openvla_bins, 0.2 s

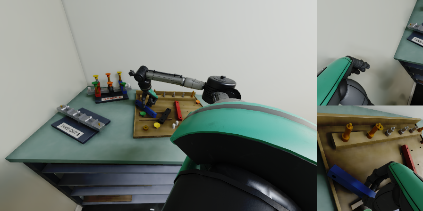R -80 3 656, -30 87 39, 65 -11 75, 13, tips 15 34 124, 23 62 125, 6 62 125, -10 40 60, -20 39 54. L -356 61 39, -11 80 58, 81 41 -41, 96, tips 15 12 123, 21 -106 124, 4 -106 125, -13 -107 122, -28 -104 102. Base. Head -55 31. Camera 1303, 11 -80 -58

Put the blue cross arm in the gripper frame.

131 127 131 107 114 143 0 128 128 128 128 128 128 129 127 128 128 128 128 128 128 127 128 128 128 128 128 128 255 128 128 128 128 128 128 128 128 128 128 128 128 128 128 128 128 128 128 128 128
